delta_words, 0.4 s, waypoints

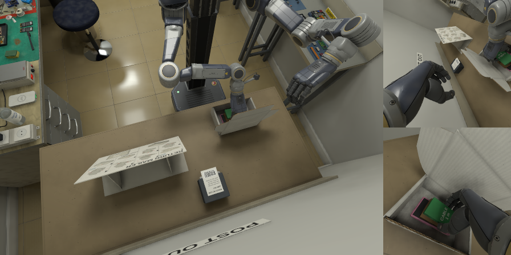R 270 907 425, 0 100 0, 29 0 -96, 47, tips 15 10 124, 21 72 125, 4 71 125, -12 71 122, -28 67 109. L 399 584 340, 12 91 -41, 96 0 28, 30, tips 16 -24 125, 21 -69 125, 4 -69 126, -13 -70 121, -27 -72 109. Base. Camera 983, 3 94 35, 100 -3 0

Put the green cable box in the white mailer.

R down 28 tipaway 0 close 15t499515499i500493499m500495499r500499500l500500500 L away 1 open 1t500500500i500500500m500500500r500501500l500500500
